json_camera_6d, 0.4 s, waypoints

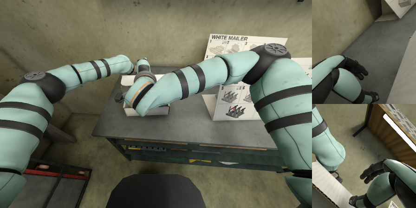R -48 -122 416, -3 -6 100, -3 -100 -6, 40, tips 13 13 105, 18 66 105, 4 66 105. L -63 -129 653, 23 70 67, -47 69 -56, 39, tips 13 -13 105, 18 -65 106, 3 -65 105. Base. Head 0 43. Camera 489, 0 -63 -78
{"right": {"position": [-0.048, -0.122, 0.416], "rotation": [-0.999, 0.035, -0.024, -0.033, -0.998, -0.057], "gripper": 0.040, "thumb": [0.013, 0.013, 0.105], "index": [0.018, 0.066, 0.105], "middle": [0.004, 0.066, 0.105]}, "left": {"position": [-0.063, -0.129, 0.653], "rotation": [0.854, 0.184, -0.486, -0.466, 0.685, -0.560], "gripper": 0.039, "thumb": [0.013, -0.013, 0.105], "index": [0.018, -0.065, 0.106], "middle": [0.003, -0.065, 0.105]}, "base": [0.000, 0.000, 0.000], "head": [0.000, 0.750]}

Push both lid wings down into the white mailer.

{"right": {"position": [-0.049, -0.134, 0.425], "rotation": [-0.999, 0.035, -0.024, -0.034, -0.998, -0.056], "gripper": 0.049, "thumb": [0.013, 0.006, 0.105], "index": [0.018, 0.072, 0.105], "middle": [0.004, 0.073, 0.105]}, "left": {"position": [-0.063, -0.129, 0.653], "rotation": [0.855, 0.186, -0.484, -0.465, 0.689, -0.556], "gripper": 0.039, "thumb": [0.013, -0.013, 0.105], "index": [0.018, -0.065, 0.106], "middle": [0.003, -0.065, 0.105]}, "base": [0.000, 0.000, 0.000], "head": [-0.001, 0.750]}
